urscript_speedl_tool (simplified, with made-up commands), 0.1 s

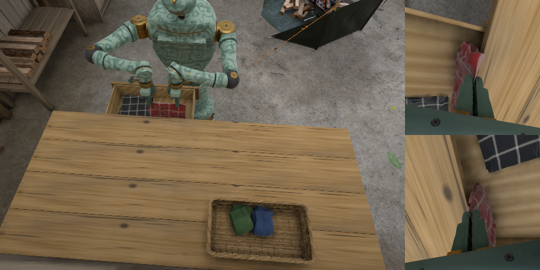R -280 1039 761, -2 97 -24, 5 24 97, 3. L -126 1038 754, -2 97 -24, -6 -24 -97, 3. Base. Camera 1900, 1 88 48, 100 -1 0

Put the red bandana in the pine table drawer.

right: speedl(in_tool([-0.008, 0.095, 0.046, -0.18, 0.04, -0.01]), a=5)
right: rq_move(255)
left: speedl(in_tool([-0.007, -0.091, 0.048, 0.20, 0.01, 0.01]), a=5)
left: rq_move(250)
set_base([0.000, 0.000, 0.00])
